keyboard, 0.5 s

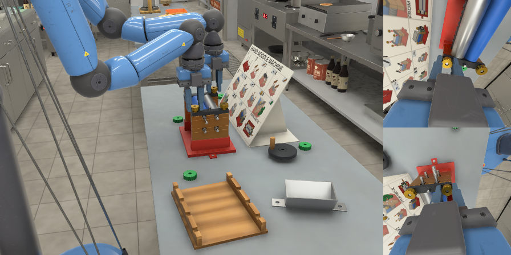R -6 440 1093, 0 100 0, -98 0 -22, 26. L 60 440 1258, 0 100 0, -97 0 -22, 25. Base. Camera 600, -2 42 91, 100 4 0

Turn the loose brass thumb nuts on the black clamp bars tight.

R> a1 w1 e50 x26 L> e50 x25
